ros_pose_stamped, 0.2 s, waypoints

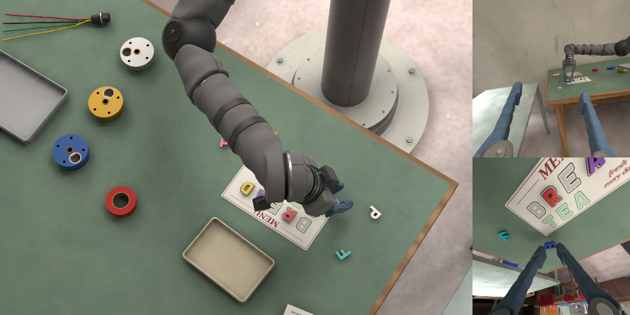R 567 -315 865, -4 47 -88, -100 -7 0, 23. L 415 105 1029, 56 -83 -7, -80 -51 -32, 124. Camera 1026 -619 2265, -39 10 -91, 33 94 -4
right_pose: {position: {x: 0.5673, y: -0.3146, z: 0.8646}, orientation: {x: -0.709, y: 0.662, z: 0.179, w: 0.165}}
right_gripper: {position: 0.0231}
left_pose: {position: {x: 0.4154, y: 0.1051, z: 1.0290}, orientation: {x: 0.583, y: -0.442, z: 0.646, w: 0.219}}
left_gripper: {position: 0.1240}

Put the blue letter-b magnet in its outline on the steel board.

right_pose: {position: {x: 0.5731, y: -0.3332, z: 0.8646}, orientation: {x: -0.629, y: 0.738, z: 0.160, w: 0.184}}
right_gripper: {position: 0.0135}
